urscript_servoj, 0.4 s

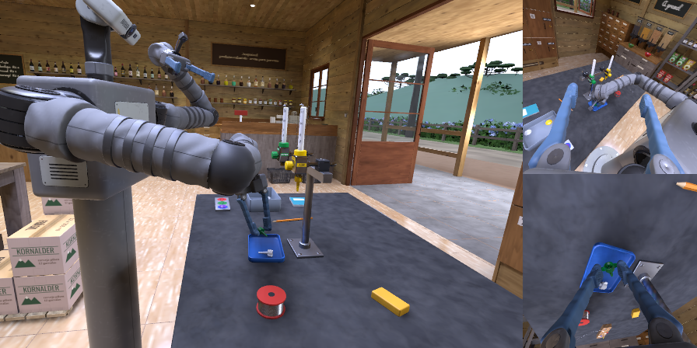R joints 79 7 -92 104 108 -125 -167, 461 35 50, 28 -16 -95, 79 60 13, 30. L joints 77 67 26 143 -91 119 17, 210 236 518, 70 -63 -33, -63 -77 12, 124. Camera 473 -747 400, -2 97 -22, 100 3 4
servoj([1.3860, 0.1306, -1.6109, 1.8170, 1.8789, -2.1822, -2.9068]) # right
rq_move(194) # right
servoj([1.3511, 1.1633, 0.4550, 2.5040, -1.5967, 2.0776, 0.2887]) # left
rq_move(0) # left

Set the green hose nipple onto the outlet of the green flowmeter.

servoj([1.3925, 0.2033, -1.5442, 1.9960, 1.7946, -2.0609, -2.6235]) # right
rq_move(229) # right
